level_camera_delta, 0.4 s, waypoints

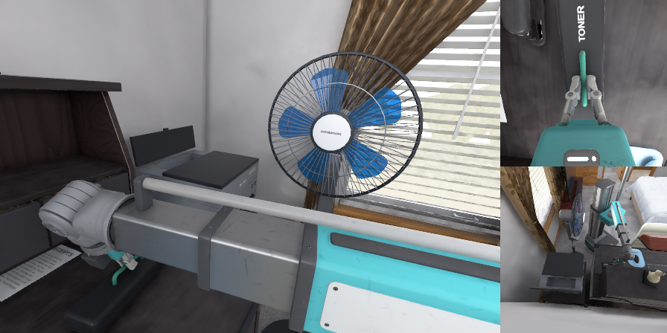R -237 372 406, 12 90 42, 96 -1 -26, 7. Camera 437, 2 31 95, 100 -7 0

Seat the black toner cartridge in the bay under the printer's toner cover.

R500403500502500499493
